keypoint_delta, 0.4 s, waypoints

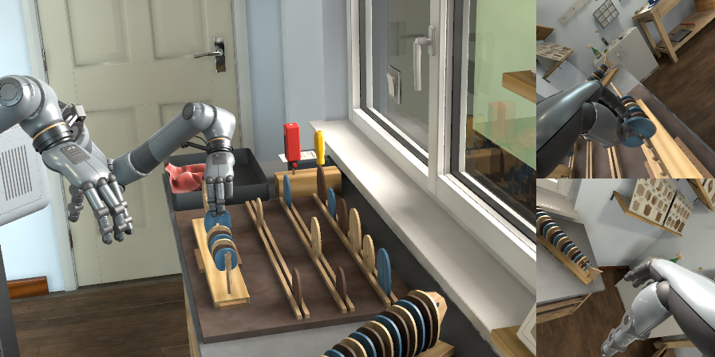R -303 519 1253, 0 100 0, 79 0 -61, 96, tips 17 -13 122, 29 106 123, 6 107 125, -18 107 121. L -162 751 1855, 0 99 -16, -8 15 98, 0, tips 17 -40 123, 24 -57 124, 6 -55 125, -14 -43 56. Base. Camera 1727, -2 34 94, 100 5 0

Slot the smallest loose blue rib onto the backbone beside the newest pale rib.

R499500499 L499522500500501504501499495t507464480i498520490m500519489r500501500 B500500500
